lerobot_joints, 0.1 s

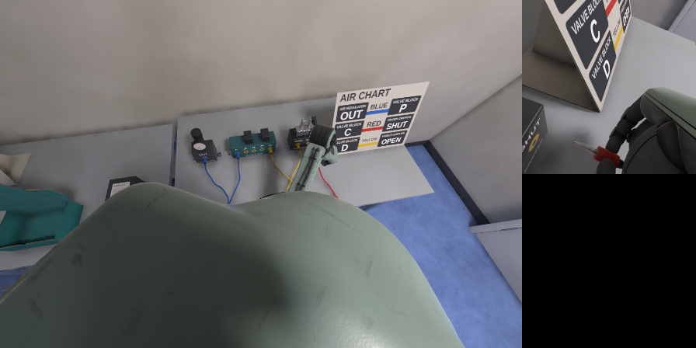R joints -11 12 113 -16 -107 64, 585 70 906, 1 34 -94, 56 -78 -28, 1, tips 25 41 128, 25 69 131, 8 54 76, -13 52 68. Torso joints 659. Base. Camera 82 35 1617, 36 25 -90, 57 -82 0
{"j1.pos": -10.6, "j2.pos": 12.4, "j3.pos": 113.3, "j4.pos": -15.7, "j5.pos": -106.7, "j6.pos": 63.6, "grip.pos": 1, "thumb_x.pos": 25.2, "thumb_y.pos": 41.4, "thumb_z.pos": 128.5, "index_x.pos": 25.2, "index_y.pos": 69.2, "index_z.pos": 130.7, "middle_x.pos": 7.9, "middle_y.pos": 54.0, "middle_z.pos": 76.0, "ring_x.pos": -13.5, "ring_y.pos": 52.3, "ring_z.pos": 67.6, "t1.pos": 658.6, "forward.pos": 0.0, "left.pos": 0.0, "turn_left.pos": 0.0}

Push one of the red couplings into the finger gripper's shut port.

{"j1.pos": -11.9, "j2.pos": 16.7, "j3.pos": 105.5, "j4.pos": -16.3, "j5.pos": -110.4, "j6.pos": 64.8, "grip.pos": 0, "thumb_x.pos": 26.7, "thumb_y.pos": 57.5, "thumb_z.pos": 120.5, "index_x.pos": 27.3, "index_y.pos": 54.0, "index_z.pos": 121.6, "middle_x.pos": 7.9, "middle_y.pos": 53.9, "middle_z.pos": 76.1, "ring_x.pos": -13.5, "ring_y.pos": 52.2, "ring_z.pos": 67.7, "t1.pos": 658.6, "forward.pos": 0.0, "left.pos": 0.0, "turn_left.pos": 0.0}
